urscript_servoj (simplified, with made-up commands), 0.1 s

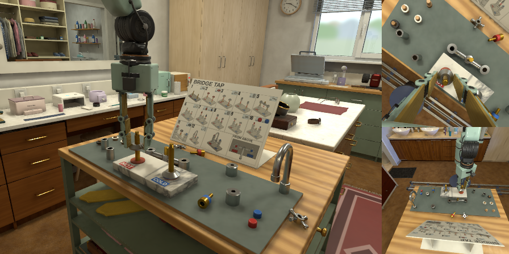R joints 6 46 102 0 32 -36, 806 -87 970, -1 0 -100, 49 -87 -1, 52. Torso joints 233. Camera 323 -681 1257, 75 59 -30, 63 -78 4
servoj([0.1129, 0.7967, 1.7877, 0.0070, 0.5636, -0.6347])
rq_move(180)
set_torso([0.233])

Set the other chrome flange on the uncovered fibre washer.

servoj([0.1129, 0.8330, 1.7991, 0.0077, 0.5077, -0.6353])
rq_move(194)
